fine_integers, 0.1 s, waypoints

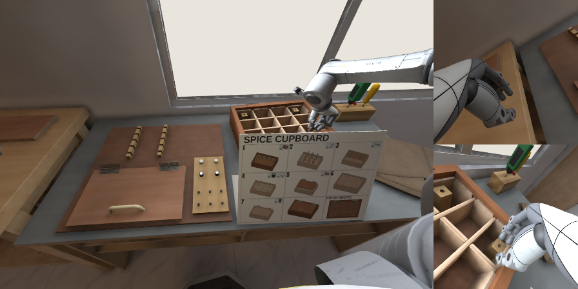R 584 -557 106, 0 0 -100, 15 -99 0, 24, tips 15 31 134, 26 71 135, 7 71 135, -11 43 71. L 567 530 222, 0 0 -100, -100 -8 0, 24, tips 15 -30 134, 26 -70 135, 6 -70 136, -11 -44 71. Base. Head -13 46. Camera 134 -18 585, 67 -16 -72, -23 -97 0
58375,-55665,10558,-31312,-2303,-9,2413,1530,3073,13404,2580,7121,13521,708,7092,13515,-1102,4320,7093,56724,53033,22218,23131,-21258,-64,2425,1519,-2992,13383,2607,-7041,13550,645,-7034,13558,-1061,-4368,7124,0,0,0,-2281,8021

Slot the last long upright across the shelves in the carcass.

56606,-55499,10503,-31314,-2555,30,2425,1533,3075,13380,2583,7124,13516,706,7108,13505,-1102,4337,7063,56680,53085,22215,23313,-21085,-41,2480,1487,-3006,13380,2537,-7136,13473,643,-7093,13462,-1062,-4376,7042,5,14,8,-2161,8028
